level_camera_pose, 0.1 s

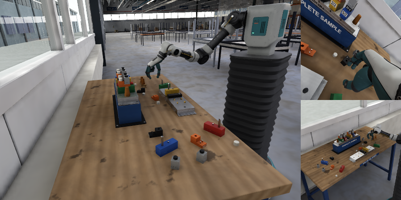R 12 338 1283, 0 100 -1, -98 -1 -21, 39, tips 15 20 125, 24 75 126, 6 73 126, -10 40 66, -22 39 60. Base. Camera 1327, -1 37 93, 100 4 0
R503585571500600499402499479039t500500500i500500500m500500500r500500500l500500500 B500500500

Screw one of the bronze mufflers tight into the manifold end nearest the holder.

R495584583500600499402499479034t500503499i500497500m500497499l501500499
